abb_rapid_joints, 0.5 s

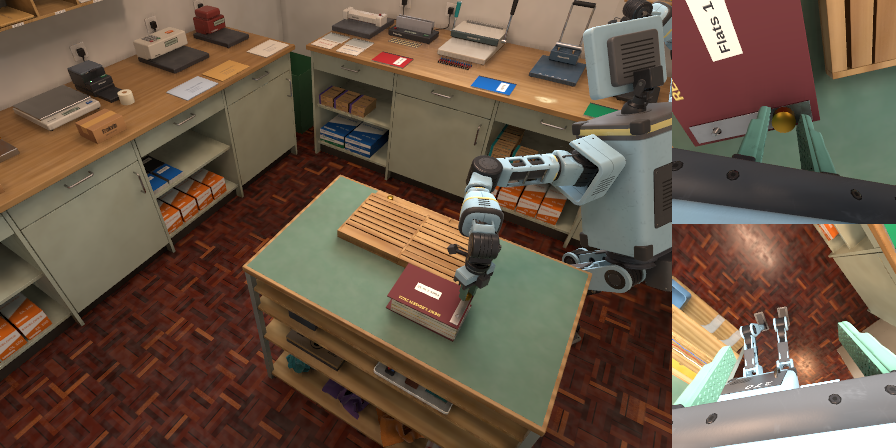R joints 163 41 -85 99 -49 115 -111, 382 -202 434, 0 0 -100, 0 -100 0, 110. L joints 125 67 88 78 -93 -87 -142, -68 769 94, 0 1 -100, 7 -100 -1, 30. Torso joints 372. Base. Camera -629 1488 1166, 65 -32 -69, -44 -90 0
T_ROB_R: MoveAbsJ [163.4,40.6,-85.2,98.6,-48.7,115.2,-110.9], vmax, fine, tool0;
T_ROB_R: g_MoveTo 110.0;
T_ROB_L: MoveAbsJ [125.3,67.4,87.8,78.4,-92.7,-87.0,-141.6], vmax, fine, tool0;
T_ROB_L: g_MoveTo 29.8;
Set_torso [372.4];
Set_base [0.0,0.0,0.0];

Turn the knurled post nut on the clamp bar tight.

T_ROB_R: MoveAbsJ [163.5,40.6,-85.2,98.6,-48.7,115.2,-110.8], vmax, fine, tool0;
T_ROB_L: MoveAbsJ [124.4,67.2,88.1,78.7,-92.3,-87.1,-78.2], vmax, fine, tool0;
Set_base [0.1,0.0,0.0];
